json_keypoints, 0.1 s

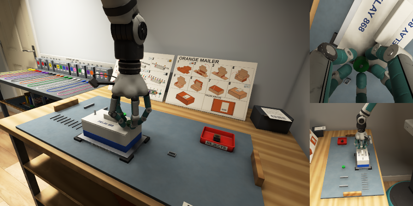R 544 -92 107, 0 0 -100, 82 -57 0, 33, tips 0 -25 146, 23 -8 147, 15 20 146, -14 20 146, -23 -7 147. Base. Camera 166 -254 338, 90 21 -38, 25 -97 5
{"arm": {"points": [543.9, -91.2, 227.4, 522.2, -76.6, 107.4, 565.9, -106.5, 107.5], "thumb": [0.0, -24.6, 146.2], "index": [23.1, -8.0, 146.7], "middle": [14.6, 19.9, 146.3], "ring": [-14.2, 19.7, 146.3], "little": [-23.2, -7.3, 146.9]}, "base": [0.0, 0.0, 0.000]}

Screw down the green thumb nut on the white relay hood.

{"arm": {"points": [543.9, -91.0, 227.5, 517.9, -87.3, 107.4, 570.1, -95.4, 107.5], "thumb": [0.0, -25.0, 146.5], "index": [22.7, -8.3, 146.5], "middle": [14.7, 20.2, 146.3], "ring": [-14.3, 19.6, 146.3], "little": [-22.5, -7.2, 146.6]}, "base": [0.1, 0.0, 0.000]}
